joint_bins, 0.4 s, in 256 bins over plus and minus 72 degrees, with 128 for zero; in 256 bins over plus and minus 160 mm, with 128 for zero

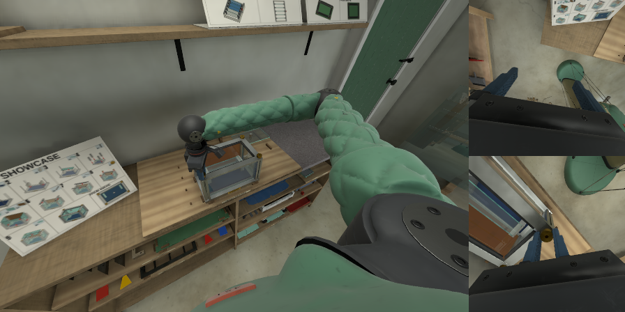R joints 82 45 -88 133 -97 91 -153, 543 -103 1059, 0 0 -100, -87 50 0, 23. L joints 23 113 -1 113 119 -102 21, 496 602 1434, 0 0 -100, 0 -100 0, 110. Torso joints 770. Base. Head -27 43. Camera 134 -34 1534, 64 -33 -69, -45 -89 0

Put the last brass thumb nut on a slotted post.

127 128 127 128 127 128 128 1 128 128 128 128 128 128 128 255 128 128 128 128 128 128
